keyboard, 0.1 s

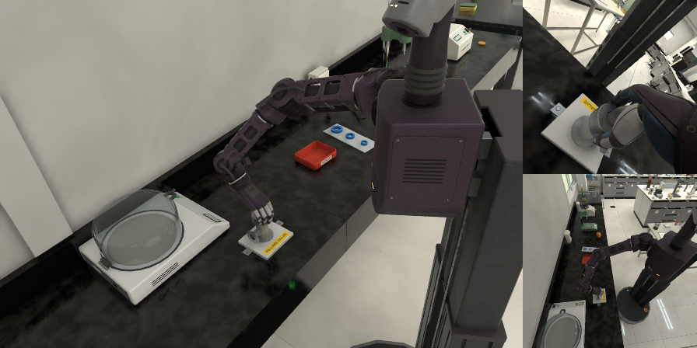R -92 873 942, 0 100 0, 78 0 -62, 47, tips 13 9 104, 17 69 105, 3 69 105, -11 62 102, -23 65 92. Base. Camera 970, -6 60 79, 99 10 0

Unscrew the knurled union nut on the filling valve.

> x14 thumb 0 -9 2 index 0 5 0 middle -1 4 1 ring 0 2 0
